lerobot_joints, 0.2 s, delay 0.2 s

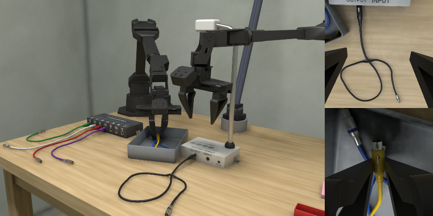R joints 55 25 94 -1 61 10, 320 -109 29, 2 0 -100, -71 71 -1, 11. L joints 45 25 68 2 85 46, 400 120 154, 0 -5 -100, -2 100 -5, 66. Camera 1057 577 378, -72 -65 -24, -67 74 0
{"right_j1.pos": 54.6, "right_j2.pos": 24.6, "right_j3.pos": 93.9, "right_j4.pos": -0.8, "right_j5.pos": 60.8, "right_j6.pos": 10.0, "right_grip.pos": 16, "left_j1.pos": 45.0, "left_j2.pos": 25.2, "left_j3.pos": 67.9, "left_j4.pos": 2.2, "left_j5.pos": 85.0, "left_j6.pos": 46.1, "left_grip.pos": 100}

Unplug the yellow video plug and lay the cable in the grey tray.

{"right_j1.pos": 54.6, "right_j2.pos": 24.6, "right_j3.pos": 94.0, "right_j4.pos": -0.9, "right_j5.pos": 60.7, "right_j6.pos": 10.0, "right_grip.pos": 42, "left_j1.pos": 45.0, "left_j2.pos": 25.2, "left_j3.pos": 67.9, "left_j4.pos": 2.2, "left_j5.pos": 85.0, "left_j6.pos": 46.1, "left_grip.pos": 100}
